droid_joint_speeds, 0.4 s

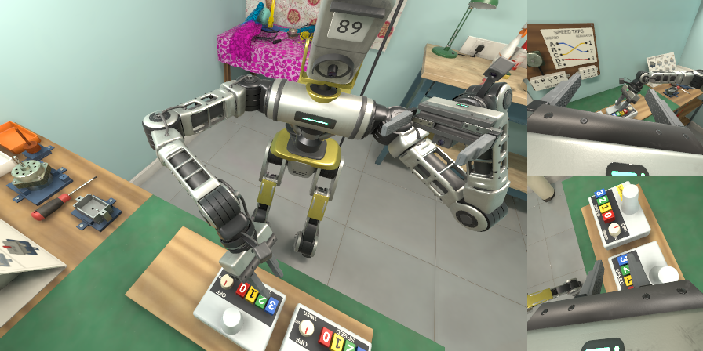R joints 91 30 -86 86 -78 57 -18, 539 -1 149, 21 60 -77, 95 -32 1, 40. L joints 65 49 4 139 -99 83 19, 350 171 445, 77 -63 -7, -62 -74 -25, 110. Torso joints 324. Base. Camera 711 -8 678, -65 -13 -75, -28 96 8

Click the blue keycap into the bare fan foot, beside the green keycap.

[0.26, 0.36, -0.03, 0.61, -0.16, -0.07, 0.69, 0.36, 0.00, 0.00, 0.00, 0.00, 0.00, 0.00, 0.00, 0.00, 0.001, 0.000, 0.000, 0.000]
